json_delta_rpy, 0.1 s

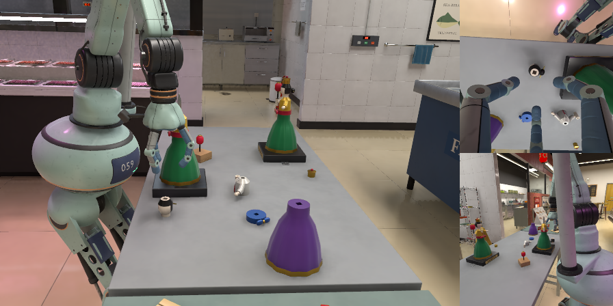R 329 -225 141, 0 1 -100, 3 100 1, 63, tips 0 -40 146, 34 20 146, -34 20 146. Base. Camera 774 -981 476, -33 88 -33, 93 36 3

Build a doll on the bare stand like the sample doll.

{"arm": {"position": {"x": -0.4, "y": -0.8, "z": -15.3}, "rotation": {"roll": 0.1, "pitch": 0.1, "yaw": 2.5}, "grip": 0.45}}
